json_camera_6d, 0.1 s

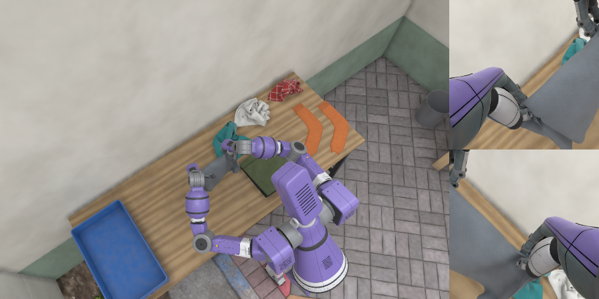R 19 23 1857, 5 43 90, -75 -58 32, 0, tips 18 44 122, 20 61 126, 4 59 125, -13 53 122. L -147 138 1812, 5 44 90, 38 82 -43, 0, tips 19 -43 122, 21 -60 127, 4 -56 125, -12 -51 122. Base. Camera 1983, -5 -43 -90
{"right": {"position": [0.019, 0.023, 1.857], "rotation": [-0.660, 0.692, -0.292, -0.750, -0.579, 0.321], "gripper": 0.000, "thumb": [0.018, 0.044, 0.122], "index": [0.020, 0.061, 0.126], "middle": [0.004, 0.059, 0.125], "ring": [-0.013, 0.053, 0.122]}, "left": {"position": [-0.147, 0.138, 1.812], "rotation": [0.925, -0.359, 0.124, 0.376, 0.823, -0.425], "gripper": 0.000, "thumb": [0.019, -0.043, 0.122], "index": [0.021, -0.060, 0.127], "middle": [0.004, -0.056, 0.125], "ring": [-0.012, -0.051, 0.122]}, "base": [0.000, 0.000, 0.000]}

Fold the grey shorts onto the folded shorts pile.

{"right": {"position": [0.019, 0.023, 1.857], "rotation": [-0.660, 0.692, -0.292, -0.749, -0.579, 0.321], "gripper": 0.000, "thumb": [0.020, 0.075, 0.104], "index": [0.020, 0.035, 0.115], "middle": [0.004, 0.048, 0.120], "ring": [-0.013, 0.053, 0.122]}, "left": {"position": [-0.146, 0.138, 1.811], "rotation": [0.925, -0.359, 0.124, 0.376, 0.823, -0.425], "gripper": 0.000, "thumb": [0.020, -0.075, 0.104], "index": [0.019, -0.032, 0.114], "middle": [0.005, -0.045, 0.119], "ring": [-0.012, -0.050, 0.122]}, "base": [0.000, 0.000, 0.000]}
